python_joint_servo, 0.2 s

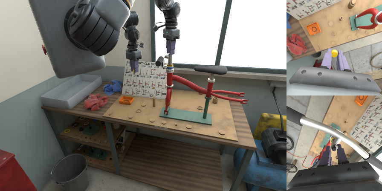R joints 134 -5 -138 90 -37 44 -164, 508 2 457, 0 0 -100, 16 99 0, 22. L joints 110 33 -115 132 -69 4 16, 339 140 347, 0 0 -100, 17 -99 0, 21. Torso joints 522. Base. Camera -79 -694 698, 42 75 -50, 85 -52 -6
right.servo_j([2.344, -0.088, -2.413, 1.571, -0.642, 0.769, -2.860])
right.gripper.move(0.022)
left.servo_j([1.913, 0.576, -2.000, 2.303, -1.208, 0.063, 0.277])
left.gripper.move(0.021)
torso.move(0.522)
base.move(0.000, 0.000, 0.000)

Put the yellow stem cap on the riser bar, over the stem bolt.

right.servo_j([2.347, -0.089, -2.414, 1.572, -0.640, 0.769, -2.871])
left.gripper.move(0.000)
